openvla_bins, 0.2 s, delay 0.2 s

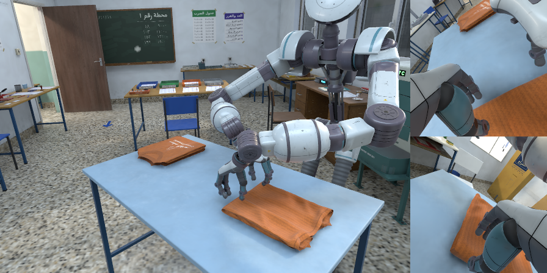R 239 184 1219, 12 96 25, 62 12 -78, 50, tips 21 23 153, 30 93 154, 6 93 155. L 115 229 1107, 15 95 26, 72 7 -69, 49, tips 22 -23 153, 30 -93 155, 6 -93 154. Base. Camera 666, -4 -94 -34

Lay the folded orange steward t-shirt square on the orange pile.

128 129 128 128 128 128 106 128 128 128 128 128 128 128 128 128 128 129 128 128 128 128 105 128 128 128 128 128 128 128 128 128 128 128 128
